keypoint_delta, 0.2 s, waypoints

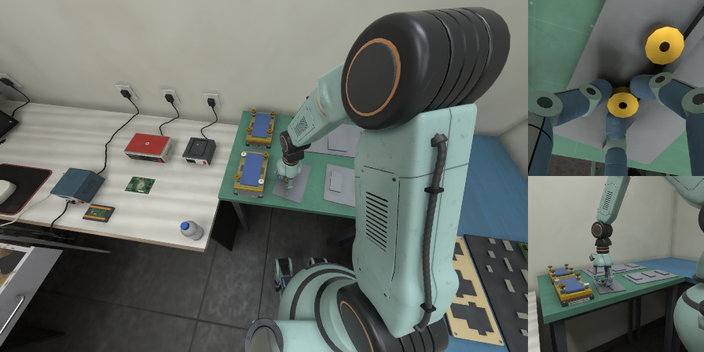R 95 660 352, 1 100 0, 93 0 -38, 21, tips 0 -13 147, 18 11 147, -19 11 147. Base. Camera 1503, 0 87 49, 100 0 0

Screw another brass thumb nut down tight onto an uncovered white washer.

R500500500517500493483500507t500511492i482489491m518489491 B500500500
